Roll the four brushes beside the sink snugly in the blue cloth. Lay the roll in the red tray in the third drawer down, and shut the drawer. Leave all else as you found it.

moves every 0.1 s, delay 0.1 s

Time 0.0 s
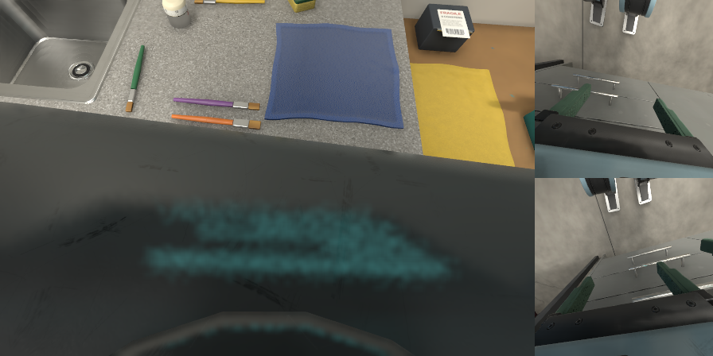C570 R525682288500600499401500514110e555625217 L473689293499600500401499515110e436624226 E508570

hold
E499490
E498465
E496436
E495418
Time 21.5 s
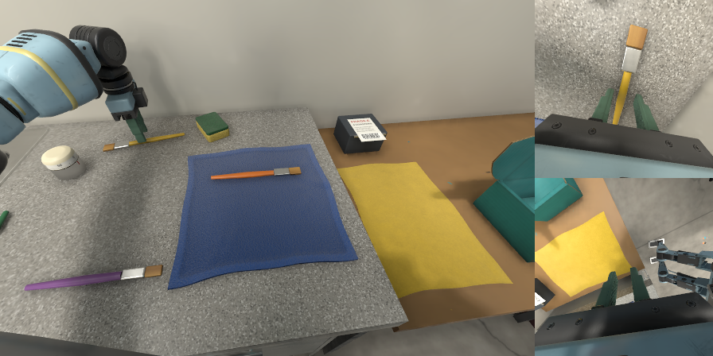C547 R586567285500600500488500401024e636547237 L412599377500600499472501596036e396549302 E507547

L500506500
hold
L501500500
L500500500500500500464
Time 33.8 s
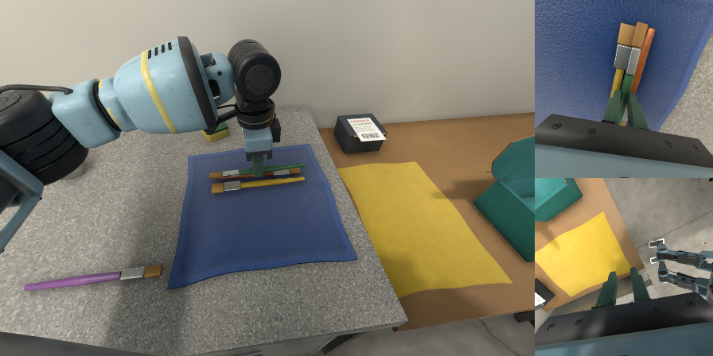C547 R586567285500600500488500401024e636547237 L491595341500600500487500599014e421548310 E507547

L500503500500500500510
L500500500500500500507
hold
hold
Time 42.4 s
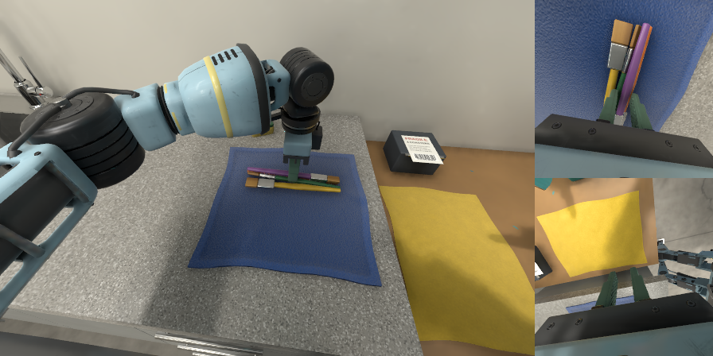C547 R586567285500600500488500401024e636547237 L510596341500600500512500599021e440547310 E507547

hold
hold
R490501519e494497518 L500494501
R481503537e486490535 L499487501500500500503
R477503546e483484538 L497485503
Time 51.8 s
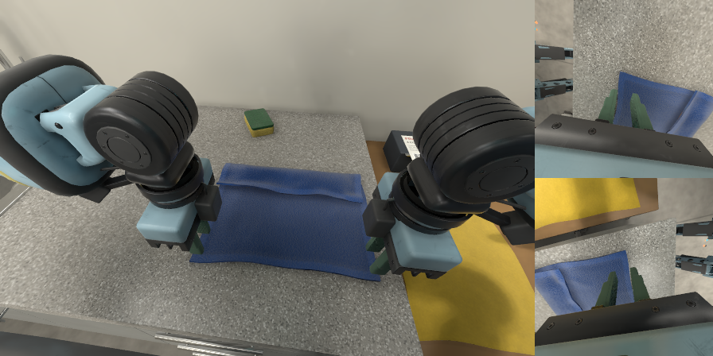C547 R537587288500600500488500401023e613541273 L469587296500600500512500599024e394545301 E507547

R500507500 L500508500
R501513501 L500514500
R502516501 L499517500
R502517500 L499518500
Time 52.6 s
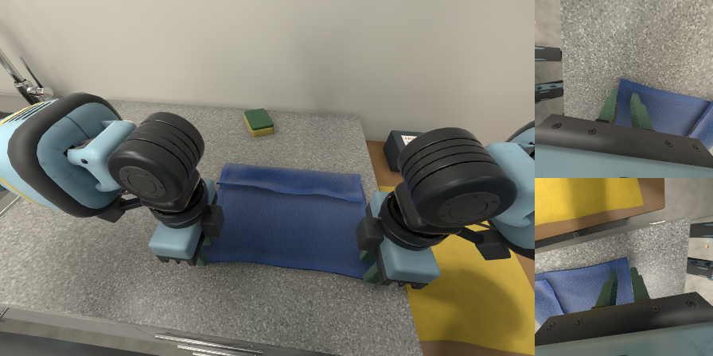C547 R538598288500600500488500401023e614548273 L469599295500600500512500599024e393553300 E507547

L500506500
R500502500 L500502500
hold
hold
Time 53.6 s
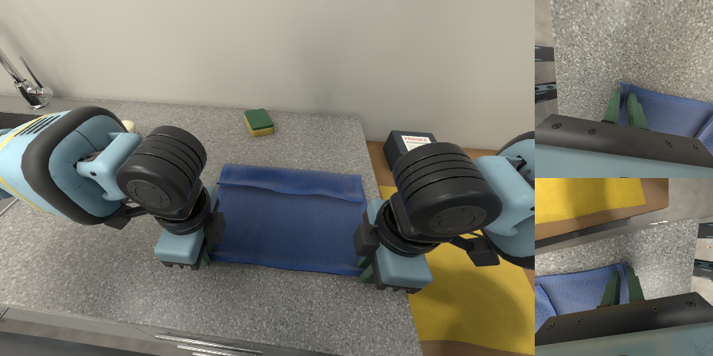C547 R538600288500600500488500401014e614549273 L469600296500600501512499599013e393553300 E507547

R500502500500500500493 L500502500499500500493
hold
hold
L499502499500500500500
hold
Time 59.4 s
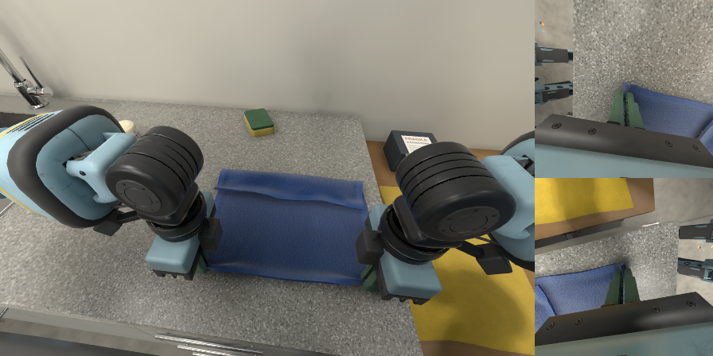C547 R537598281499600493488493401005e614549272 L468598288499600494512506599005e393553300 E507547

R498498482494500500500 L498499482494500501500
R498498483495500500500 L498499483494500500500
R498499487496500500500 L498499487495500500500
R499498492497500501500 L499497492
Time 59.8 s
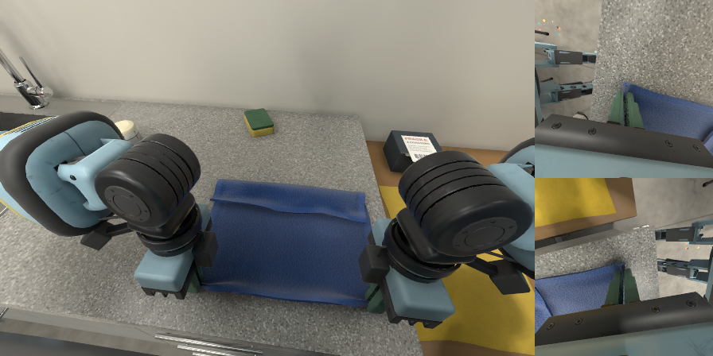C547 R536598274499599486488486402005e614549273 L467598281499599486512514598005e393554300 E507547

R500490498 L500490499
R501481505499500500500 L501480505
R501474511 L501472511499500500500
R502469515 L502468515
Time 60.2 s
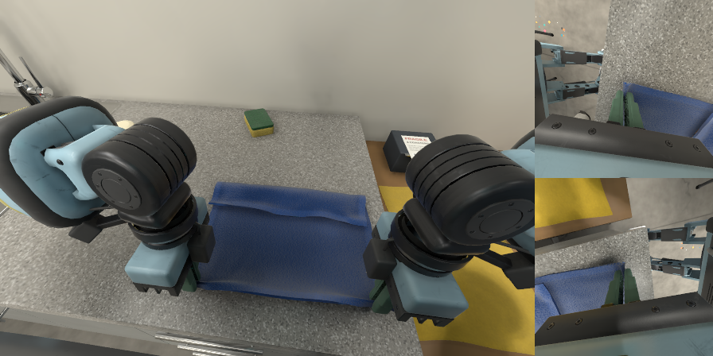C547 R536590276498599485488484402005e613545273 L467590283499599485512515598005e393550301 E507547

R503467519e498479501 L502467519
R503467522 L503467522e503472501
R503469525 L503468526e504468500
R503471528 L503470529e505470499
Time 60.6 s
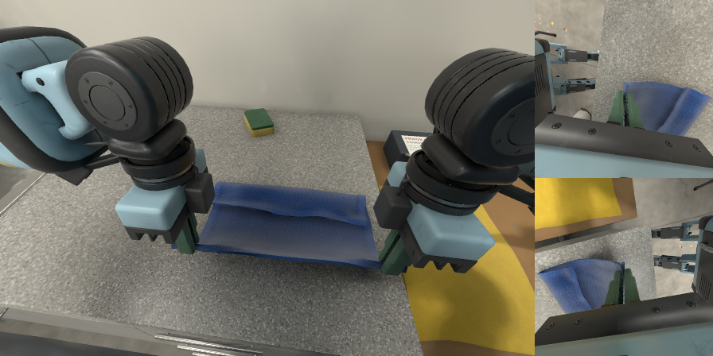C547 R537575285498599484488484402005e612537274 L469575293499599485512516598005e395538301 E507547

R504475531 L503474532e506473499
R504478534501500500500e493480503 L504477534501500500500e507473499
R504483536e492478502 L505482536e510479500
R504485538502500500500e490477502 L505485539502500500500e512485502
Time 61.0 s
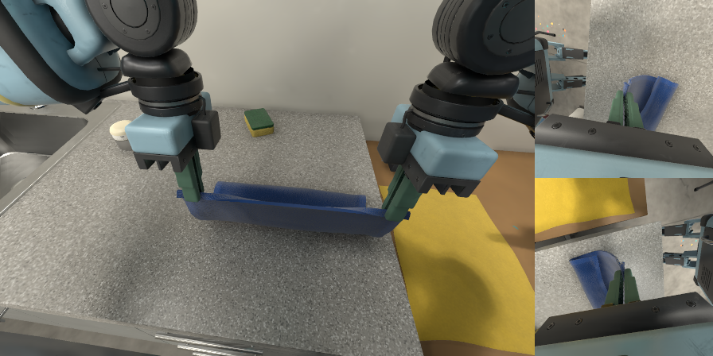C547 R539566300498599484488484402005e608530276 L470565308498599485512515598005e398528301 E507547

R505493539e488487505 L504492540e512487502
R505496541502500499500e487495508 L504496541e513488502
R505500541e485500511 L505500542502500500500e517495505
R505505540e485503511 L505505542e518502507
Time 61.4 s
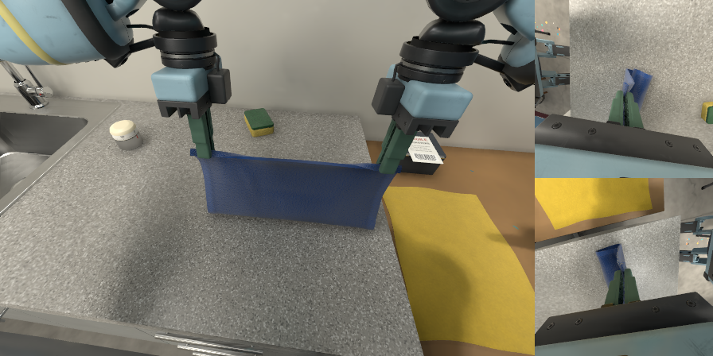C547 R541563317498599486488486402005e602526279 L472563325498599486512514598005e404523303 E507547

R505512539501500500500 L505511540e519506508
R504516538502500500500 L505516538501500500500
R504521535 L504522535502500500500
R504525532 L504526532
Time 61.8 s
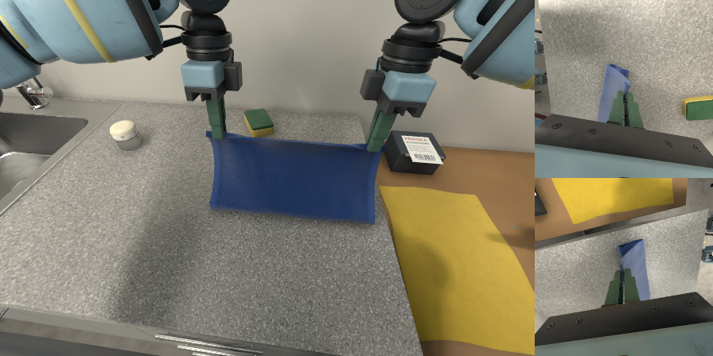C547 R543569333498599487488487402005e595530284 L474569342498599487512513598005e413527306 E507547

R503531527502500499500 L504532528
R503535522 L503536523502500500500
R502537516e495516505 L502538517e507516503
R501537511501500500500e497516503 L501538511
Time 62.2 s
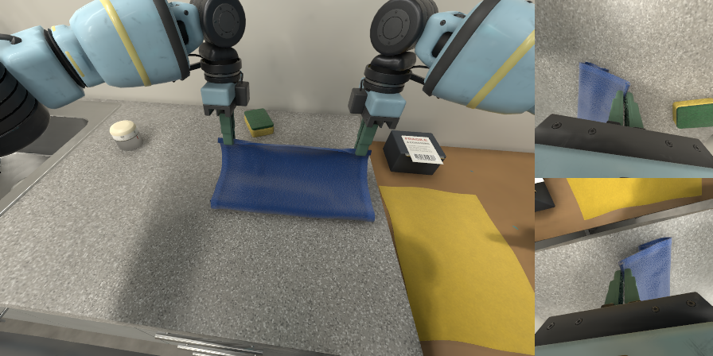C547 R544584343499599488488488401005e591536287 L476584352499599489512511599005e418534308 E507547

R500534505e500516501 L501534505
R500528501501500500500e503513499 L500528500
R500522498 L500522497
R500515497501500500519 L500516497501500500519
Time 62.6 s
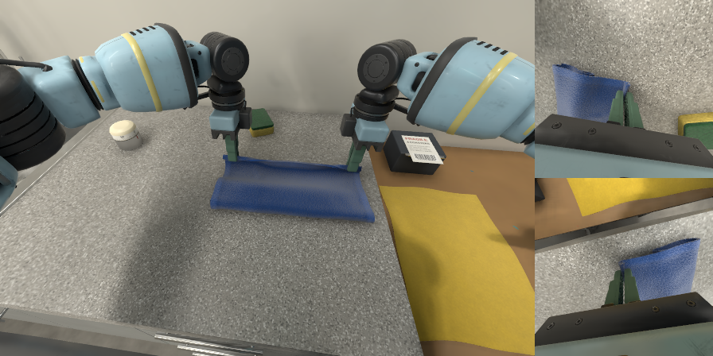C547 R545596344499599489488489401005e591542288 L476597353498599489512511599005e418540309 E507547

R499507498 L500508498
hold
R500500499
hold
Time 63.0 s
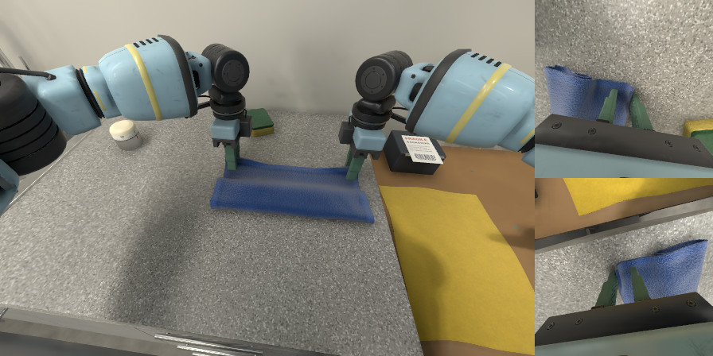C547 R544598344499600490488490401024e592543287 L476599352498600490512510599024e417541309 E507547

hold
hold
R501495507 L500495507
R501488513 L501488512
R501476510 L502478509
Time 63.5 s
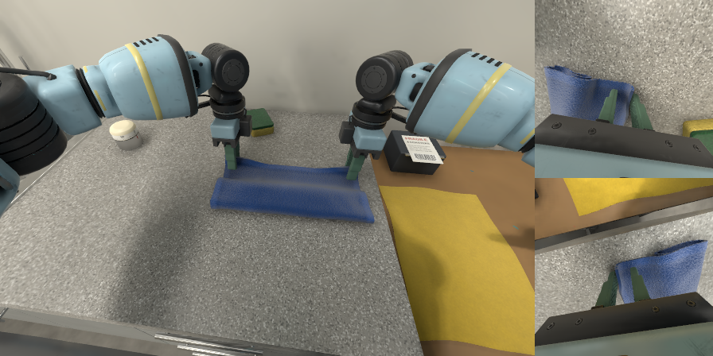C547 R545597345499600490488490401024e590542288 L476597354498599490512510599024e419540309 E507547

R500466504 L500469503
R500457502e495477499 L494465497501499500500
R500453505501500500512e491474500 L485468492502499500512
R501452514503500499500e485473500 L472478489506498499500
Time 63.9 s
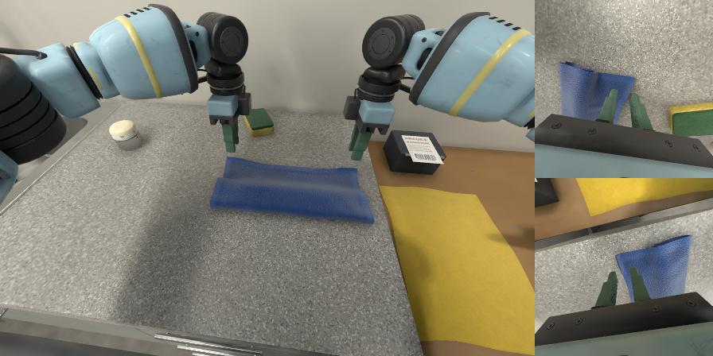C547 R545581348499600491488490401024e587533288 L474584355499600491511509599024e416534308 E507547

R501454521505500499500 L462489488509497499500
R501454525506500499500 L455496487511497500500
R502458525506500499500 L453498487511497500500
R502473515 L452498486511497500500e447499472
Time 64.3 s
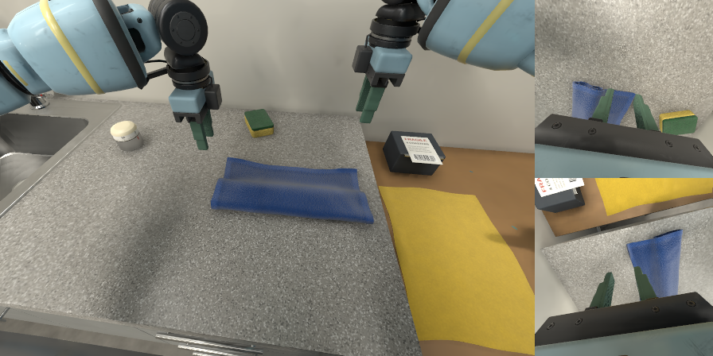C547 R546561357499600498488498401036e575524290 L457580350499600505507495600036e393533300 E507547

R501491505 L451498486511497500500e451500468
L452498486511497500500e452505464
L452498486511497500500e456506461
L452498486510497500500
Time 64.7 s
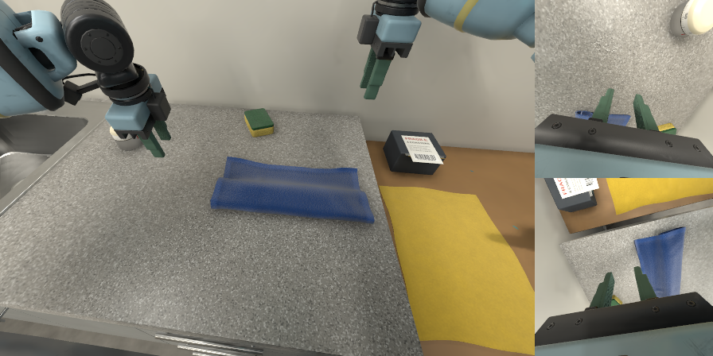C547 R546556359500600500488500401036e572522290 L436579343499597523503477597036e372534284 E507547

L451498486510497500500
L451498486511497500500
L452498485511497500500
L452498486511497500500
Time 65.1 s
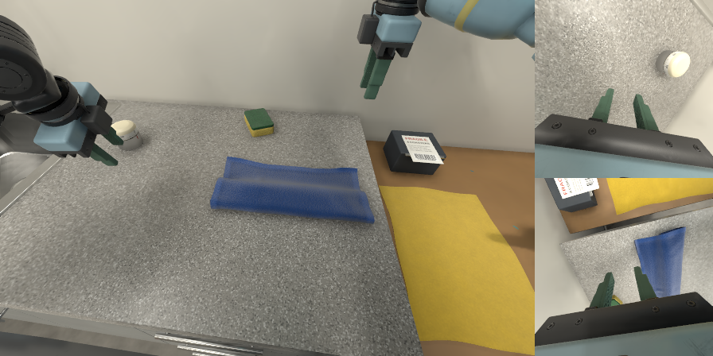C547 R546556359500600500488500401036e572522290 L415578337498592539498461592036e357539263 E507547

L451498486511497500500
L451497486511497500500
L455497486510498500500
L472499491506499500500
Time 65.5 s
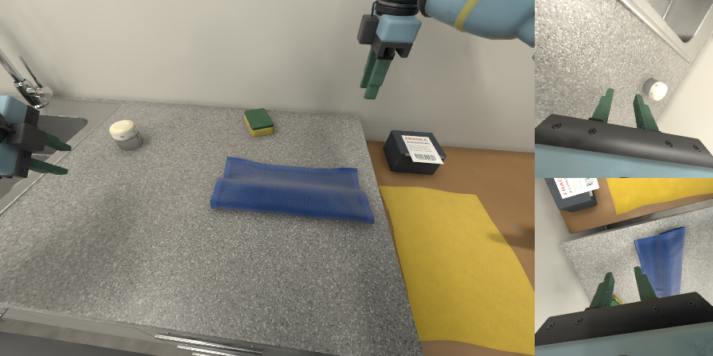C547 R546556359500600500488500401036e573522290 L394576331496584553494446584036e349545239 E507547

L491499498502499500500
hold
L501500501
hold
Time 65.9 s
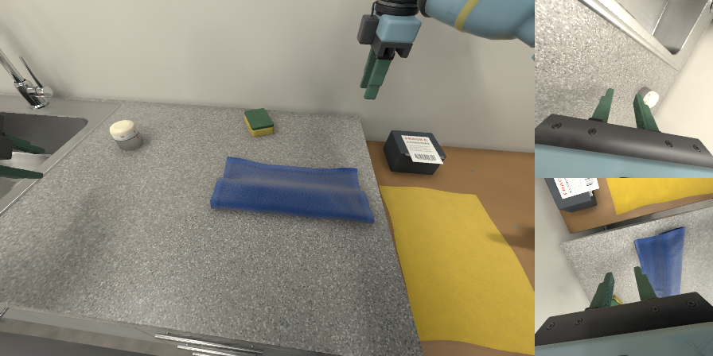C547 R546556359500600500488500401036e572522290 L389576329496583556494444582036e349546236 E507547

B499498501
B498495504
B497492507
B496488509
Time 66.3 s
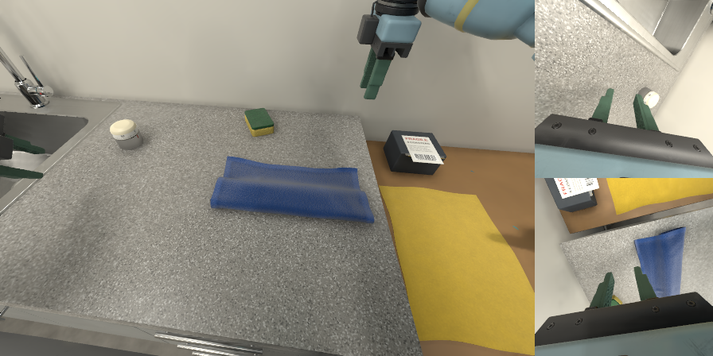C547 R546556359500600500488500401036e573522290 L389576329496583556493444582036e350546235 E507547

B495484512
B493481515
B492478517
B491475519
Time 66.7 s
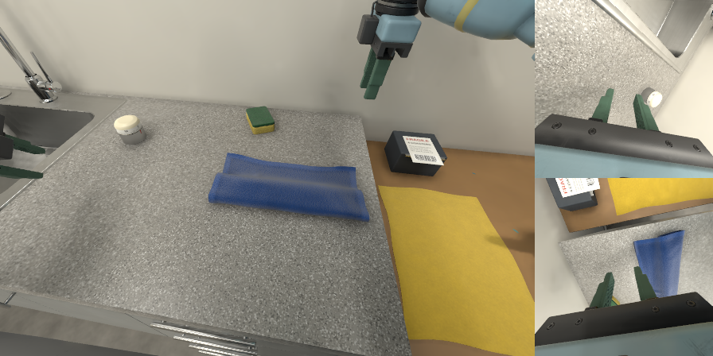C547 R546556359500600500488500401036e573522290 L389576329496583556494444582036e350546234 E507547

B490473521
B490470523
B489468525
B489466526
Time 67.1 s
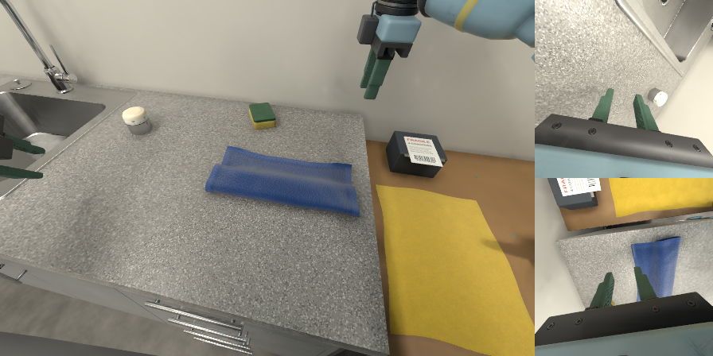C547 R546556359500600500488500401036e573522290 L389576329496583556493444582036e351546234 E507547

B488464527
B487463529
B487462530
B487461530
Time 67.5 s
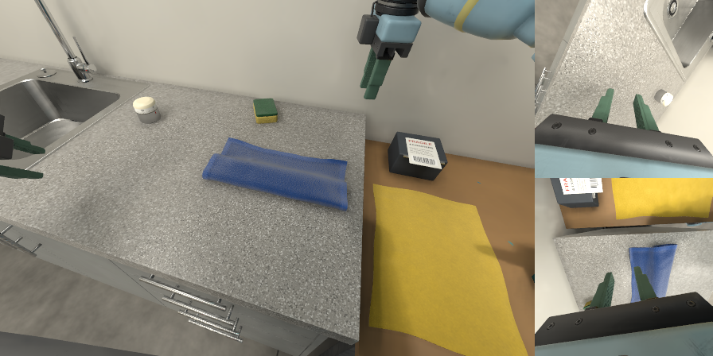C547 R546556359500600500488500401036e573522290 L389576329496583556494444582036e351546234 E507547

B487461530
B487461530
B487461530
B487462529
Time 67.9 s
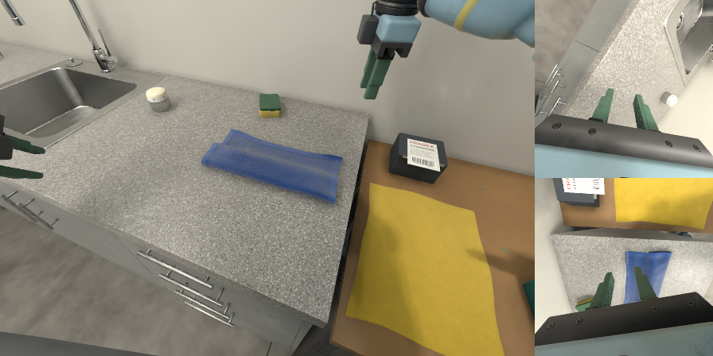C547 R546556359500600500488500401036e573522290 L389576329496583556494444582036e351546234 E507547

B487463528
B488464527
B488466527
B489468525
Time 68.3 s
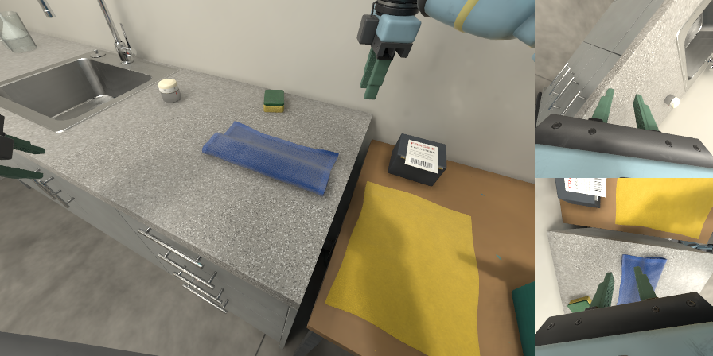C547 R546556359500600500488500401036e573522290 L389576329496583556494444582036e350546234 E507547

B490470523
B491473521
B491475519
B492478517
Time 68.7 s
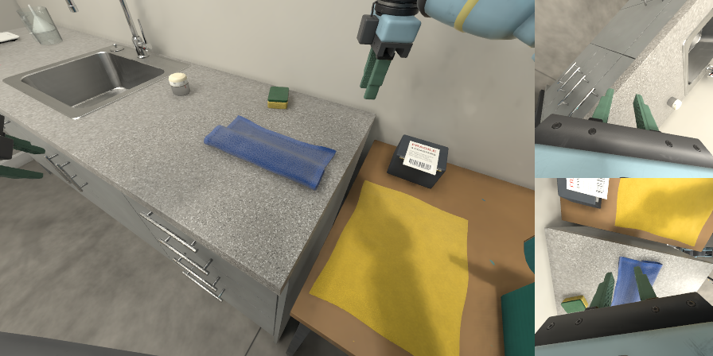C547 R546556359500600500488500401036e573522290 L389576329495583556494444582036e350546235 E507547

B493481515
B494484513
B496488510
B497492507
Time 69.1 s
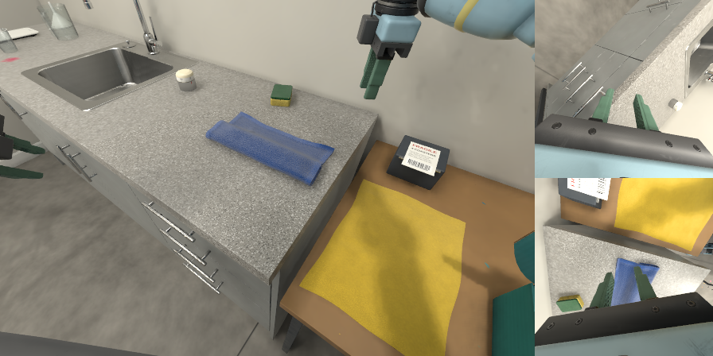C547 R546556359500600500488500401036e572522290 L389576329495583556494444582036e349546236 E507547

B498495504
hold
hold
hold
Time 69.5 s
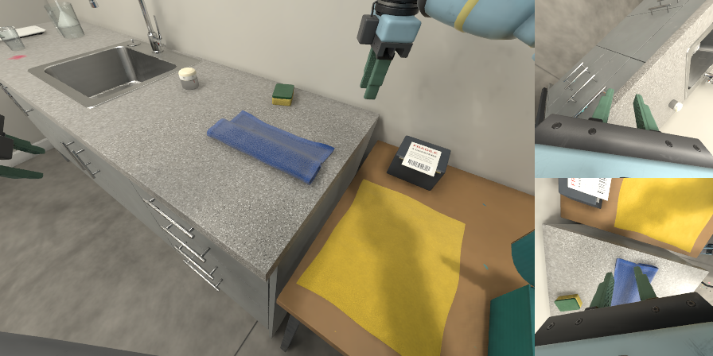C547 R546556359500600500488500401036e572522290 L389576329495583556494444582036e349546236 E507547

L502522500503504501500
L505543499505508502500
L505552498506509503500
L506552498506509503500
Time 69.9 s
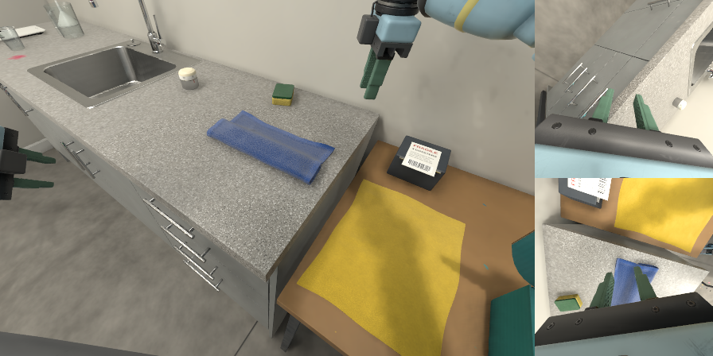C547 R546556359500600500488500401036e572522290 L390588329498580560501440580036e349547232 E507547

L508552499506509502500
L510552499506510502500
L511550499505509502500
L512549499504506502500
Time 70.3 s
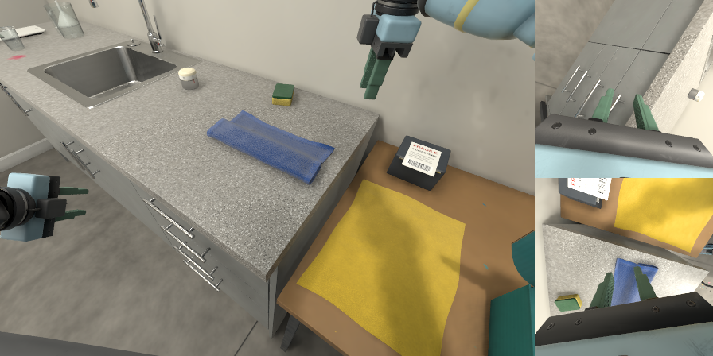C547 R546556359500600500488500401036e572522290 L394611329504574567514433573036e349547234 E507547

L515548499504505502500
L516548500504506502500
L517548501504506502500
L517548501504505502500
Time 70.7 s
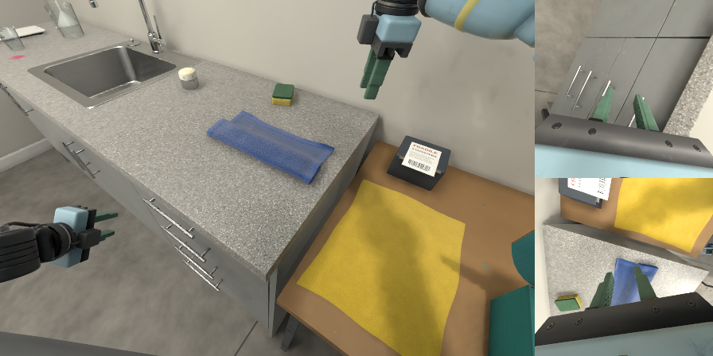C547 R546556359500600500488500401036e572522290 L400632329508570571522430567036e351552247 E507547

L518547500504505502500e513519537
L519548500503505501500
L519547501504506501500
L518548500504506502500
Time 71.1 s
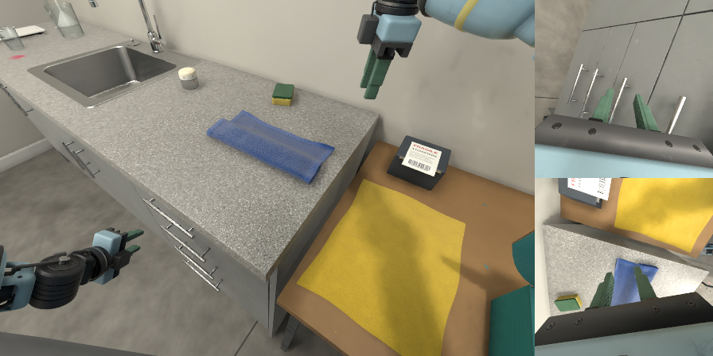C547 R546556359500600500488500401036e572522290 L409653329513567573529427562036e358562262 E507547

L518548500504505502500
L518547500503505501500e525535521
L516546500503505501500e526534517
L512543500503504501500e525533511
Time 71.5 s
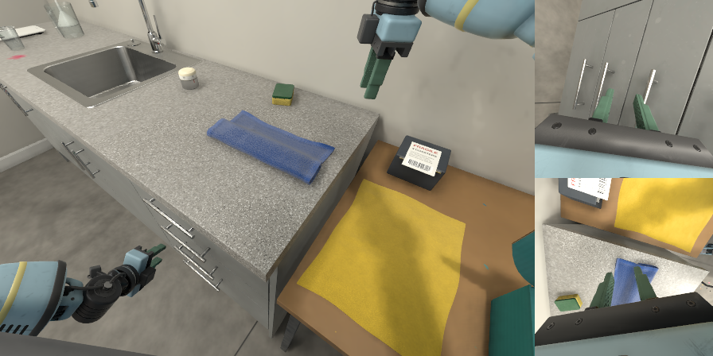C547 R546556359500600500488500401036e572522290 L416674329518563576535424555036e369578271 E507547

L507540499
L502533500
L500519500
L500506500
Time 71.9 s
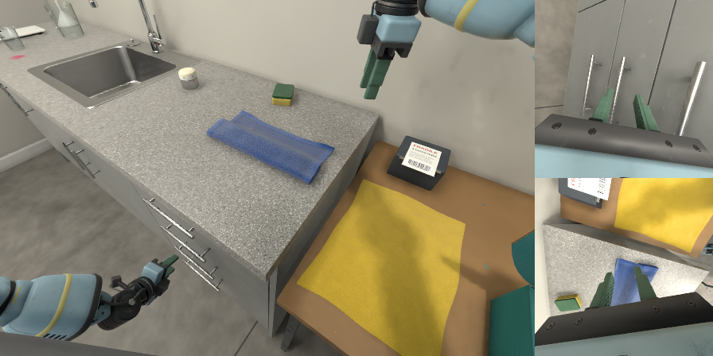C547 R546556359500600500488500401036e572522290 L419690329519561577537423552036e376589272 E507547

hold
hold
L502508510
L504515520
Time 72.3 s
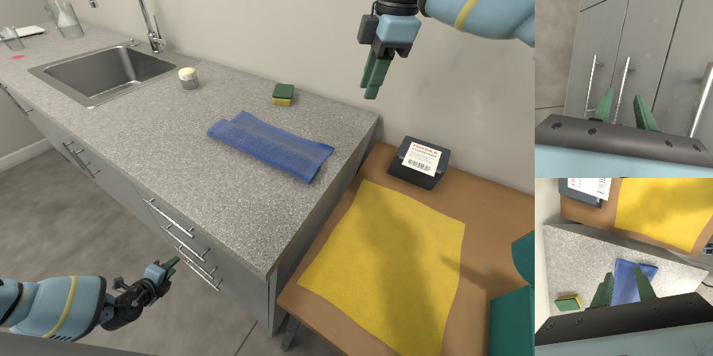C547 R546556359500600500488500401036e572522290 L419692331519561577537423552036e378590273 E507547

L505517522
L504515520
L504512516
L503510512e515507507
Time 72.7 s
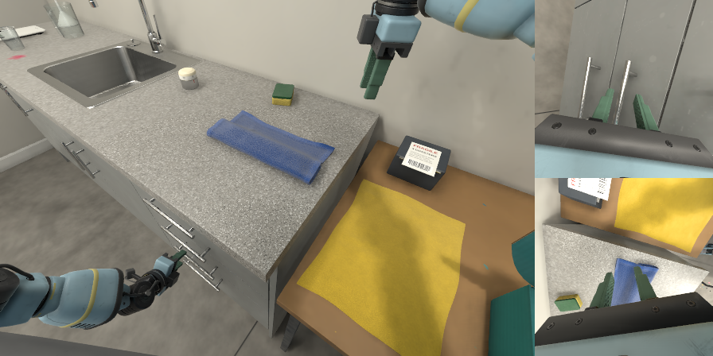C547 R546556359500600500488500401036e572522290 L421699339519561577537423552036e386596275 E507547

L502508510
L502507509
L501505505
hold
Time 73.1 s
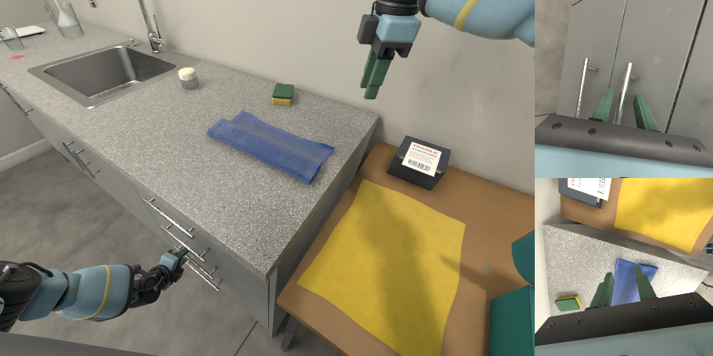C547 R546556359500600500488500401036e572522290 L422702343519561577537423552036e390598277 E507547

hold
L500500500500500501464
hold
hold
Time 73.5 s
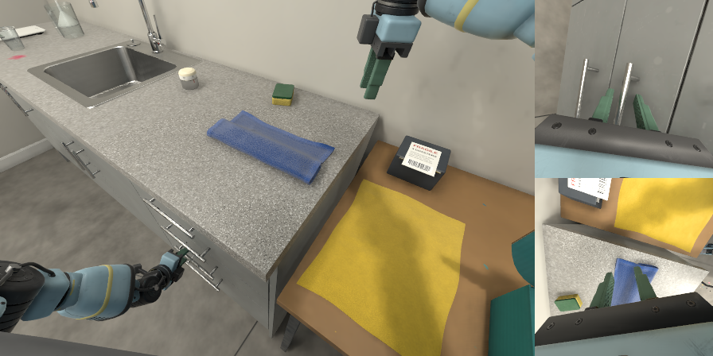C547 R546556359500600500488500401036e572522290 L422702343519562577538424552022e390598277 E507547

hold
hold
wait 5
L497498496500500500500
L493498490499500500500
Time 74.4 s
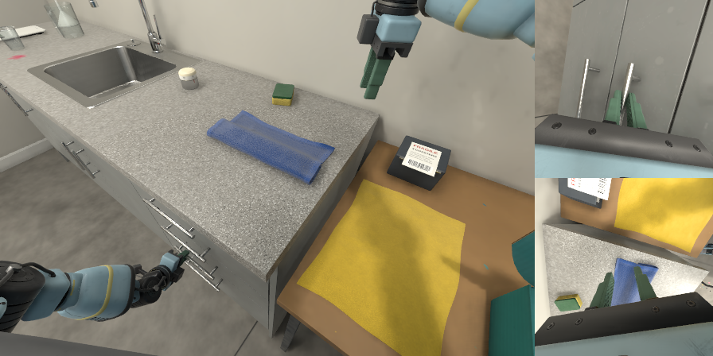C547 R546556359500600500488500401036e573522290 L422702342519562576538424553012e390598277 E507547

L486498481498500501500
L480498471496500503500
L472498460494500504500
L469498456494500504500e473484488
